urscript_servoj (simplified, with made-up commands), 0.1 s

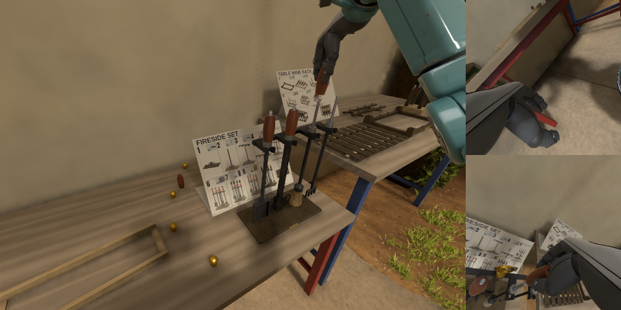R joints 125 34 -49 55 48 -104 22, 680 -377 1122, 3 -1 -100, 96 -28 3, 21, tips 15 28 124, 21 62 125, 4 64 125. L joints -46 2 37 100 96 -36 -87, 95 420 483, 0 0 -100, -100 0 0, 49, tips 15 -15 124, 21 -79 126, 4 -79 125. Torso joints 125. Base. Head -15 31. Camera 243 -24 1198, 83 -23 -51, -26 -96 0
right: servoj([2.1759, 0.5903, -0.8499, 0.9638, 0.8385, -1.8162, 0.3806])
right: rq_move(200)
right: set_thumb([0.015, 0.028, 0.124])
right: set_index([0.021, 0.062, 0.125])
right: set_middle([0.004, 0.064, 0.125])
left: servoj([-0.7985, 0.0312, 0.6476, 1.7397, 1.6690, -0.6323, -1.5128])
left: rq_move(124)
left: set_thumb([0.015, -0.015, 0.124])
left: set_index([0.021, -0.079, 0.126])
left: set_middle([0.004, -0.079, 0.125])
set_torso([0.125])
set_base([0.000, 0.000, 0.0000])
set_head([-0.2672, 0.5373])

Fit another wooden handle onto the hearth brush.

right: servoj([2.1179, 0.6335, -0.8385, 1.0764, 0.8375, -1.8057, 0.4238])
right: rq_move(241)
right: set_thumb([0.015, 0.041, 0.121])
right: set_index([0.021, 0.055, 0.123])
right: set_middle([0.005, 0.058, 0.123])
left: set_thumb([0.015, -0.014, 0.124])
set_base([0.000, 0.000, 0.0004])
set_head([-0.2661, 0.5378])
